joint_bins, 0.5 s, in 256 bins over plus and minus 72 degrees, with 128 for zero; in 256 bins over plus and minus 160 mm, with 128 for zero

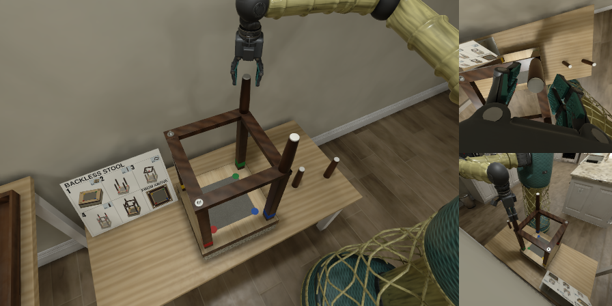R joints 108 73 80 102 97 96 118, 684 -509 656, 0 0 -100, -100 -1 0, 64. Torso joints 736. Base. Camera 688 198 1181, 4 -59 -80, -100 -8 1

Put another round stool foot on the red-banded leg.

132 138 133 145 126 137 120 158 128 128 128 128
